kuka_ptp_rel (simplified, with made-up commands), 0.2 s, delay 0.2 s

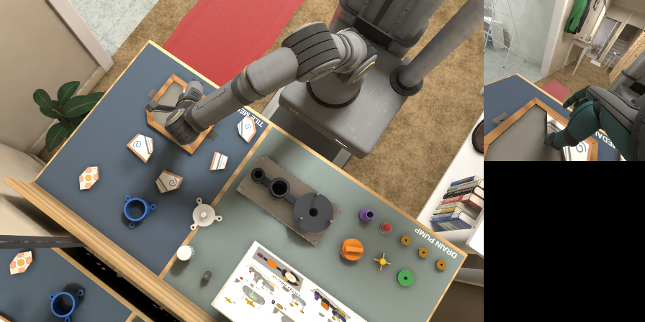R joints 14 30 -17 100 150 -75 -14, 331 -291 62, 3 -39 -92, -100 -9 0, 37, tips 13 5 104, 13 73 105, 5 37 62. Torso joints 513. Base. Camera 554 51 1075, -16 -12 -98, -59 81 0

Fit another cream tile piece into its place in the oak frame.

PTP_REL {A1 -0.09, A2 -0.07, A3 0.01, A4 0.08, A5 -0.02, A6 -0.04, A7 0.10}
GRIP(36.9)
SET_base({forward 1.7, left -40.7, turn_left -0.04})
